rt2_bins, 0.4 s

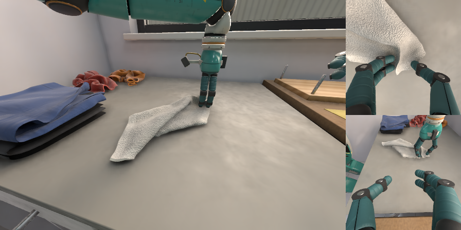R 443 -218 943, 0 82 -57, 100 1 1, 50, tips 0 -34 146, 12 33 147, -12 33 146. L 563 9 819, 0 0 -100, 100 8 0, 34, tips 0 25 146, 12 -26 147, -12 -27 146. Base. Head 14 32. Camera 188 22 978, 83 21 -52, 25 -97 0

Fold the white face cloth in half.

0 128 128 128 128 128 128 154 128 128 128 128 128 128 128 128 128 125 128 128 128 128 128 215 128 123 128 128 132 128 128 132 128 128 128 128 128 128
